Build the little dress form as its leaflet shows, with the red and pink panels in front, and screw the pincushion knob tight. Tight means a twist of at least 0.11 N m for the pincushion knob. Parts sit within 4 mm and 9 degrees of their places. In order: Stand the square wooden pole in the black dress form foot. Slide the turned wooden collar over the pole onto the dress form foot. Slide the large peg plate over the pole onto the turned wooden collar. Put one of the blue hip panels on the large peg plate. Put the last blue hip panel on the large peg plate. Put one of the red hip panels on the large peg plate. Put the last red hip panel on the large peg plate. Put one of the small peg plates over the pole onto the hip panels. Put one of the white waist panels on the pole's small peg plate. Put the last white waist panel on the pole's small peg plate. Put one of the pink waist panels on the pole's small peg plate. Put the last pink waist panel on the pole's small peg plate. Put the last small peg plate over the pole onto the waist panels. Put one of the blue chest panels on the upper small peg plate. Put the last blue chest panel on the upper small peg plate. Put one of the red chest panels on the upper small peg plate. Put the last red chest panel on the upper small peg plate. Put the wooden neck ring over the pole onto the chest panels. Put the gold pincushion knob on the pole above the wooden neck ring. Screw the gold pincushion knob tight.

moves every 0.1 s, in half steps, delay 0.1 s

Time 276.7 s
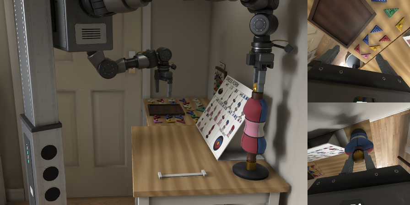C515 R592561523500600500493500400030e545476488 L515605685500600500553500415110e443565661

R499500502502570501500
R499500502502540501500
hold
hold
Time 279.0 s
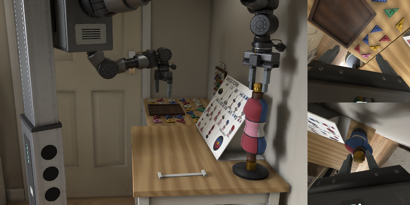C515 R592561523500600500570500428040e545473489 L515605685500600500553500415110e443565661

R500500500501390498500
R498500499500388500500
R500498500500390500500
R500500500500390500500
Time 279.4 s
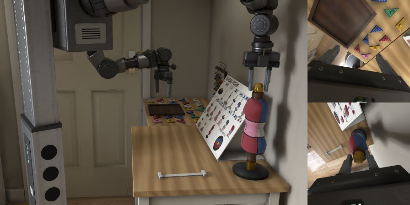C515 R592561523500600500600500498040e545472490 L515605685500600500553500415110e443565661

R499500502501390498500
R499500502499392497500e500500500
R500498500498410499500
R500498500500432500500
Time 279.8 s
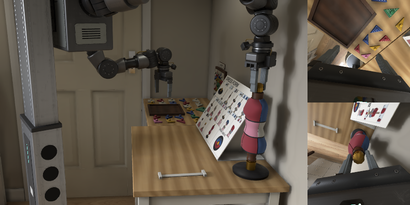C515 R592561523500600500573500568040e545471490 L515605685500600500553500415110e443565661

R500498500500460500500
hold
hold
hold
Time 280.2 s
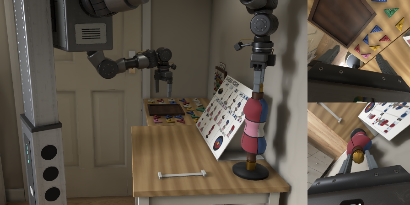C515 R592561523500600500547500588040e545470490 L515605685500600500553500415110e443565661

R500500500500500500487
hold
hold
hold
hold
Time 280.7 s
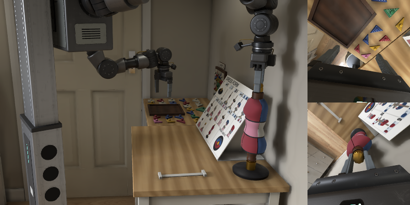C515 R592561523500600500547500588030e545470490 L515605685500600500553500415110e443565661

hold
R497500501500500500496
hold
R500500500
R500500500
hold
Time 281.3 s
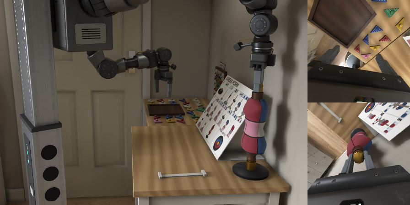C515 R592561523500600500547500588030e545471490 L515605685500600500553500415110e443565661

R500500500500504500500
R500500500500524500500
R500500500500550500500
R500500500500578500500
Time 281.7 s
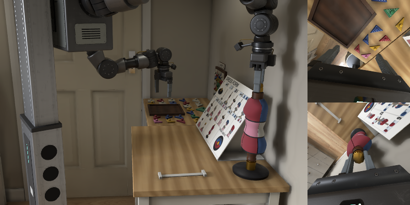C515 R592561523500600500557500582030e545471490 L515605685500600500553500415110e443565661

R500500500500596500500
R498500499500606500500
R497500501500610500500
R499500502500612500500e499504497
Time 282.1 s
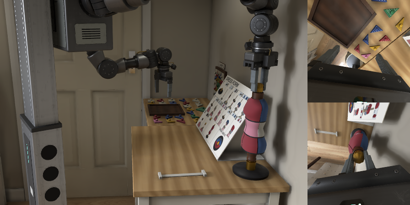C515 R592561523500600500592500539030e545473489 L515605685500600500553500415110e443565661

R499500502502610501500
R500500500502610501500
R500500500502612501500
R500500500500610500500e500502500
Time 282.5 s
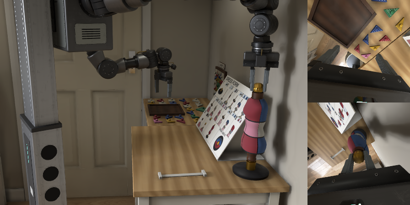C515 R592561523500600500593500462030e545475488 L515605685500600500553500415110e443565661

R499500502500610500500e501496503
R499500502502610501500
R499500502502610501500e499502497
R498500499502610501500
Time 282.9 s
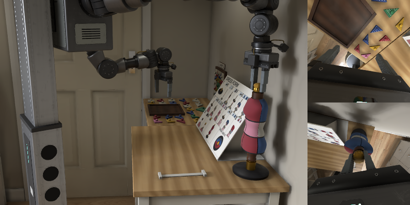C515 R592561523501600500540500408030e545476489 L515605685500600500553500415110e443565661

R499500502502608501500
R499500502502592501500
R499500502502570501500
R500500500500540500500
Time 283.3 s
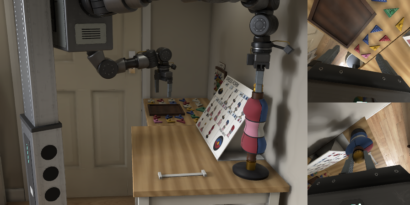C515 R592561523500600500470500405030e545477488 L515605685500600500553500415110e443565661

hold
R500500500500504500500
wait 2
R500500500500502500514
R500500500500502500510
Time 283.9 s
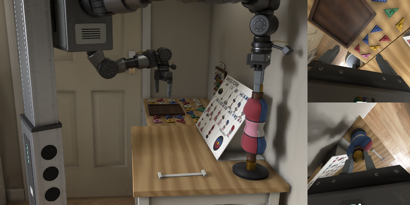C515 R592561523500600500454500411030e545478488 L515605685500600500553500415110e443565661

hold
hold
hold
hold
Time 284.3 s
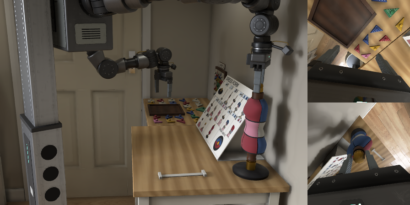C515 R592561523500600500453500412040e545478488 L515605685500600500553500415110e443565661

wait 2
R497500501500474500500
R497500501500446500500e498488499
R500498500500416500500
R500498500500398500500
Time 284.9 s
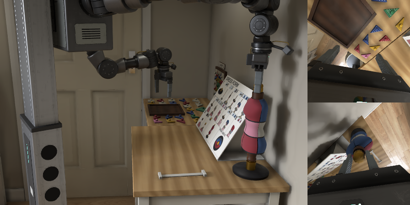C515 R592562523500600500469500405040e545477488 L515605685500600500553500415110e443565661

R500500500500388500500
R500500500500388500500
R500500500500404500500
R499498502500426500500e499486502
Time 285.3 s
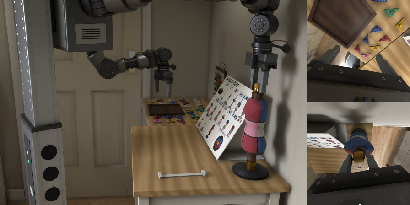C515 R592561523500600500541500409040e545476489 L515605685500600500553500415110e443565661

R499500502500458500500
hold
R498500499
hold
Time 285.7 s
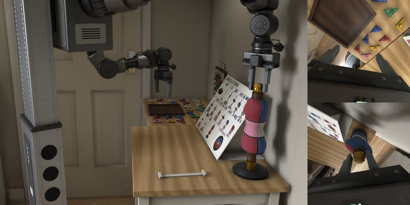C515 R592561523500600500570500428040e545474489 L515605685500600500553500415110e443565661

hold
hold
R500500500500500500487
hold
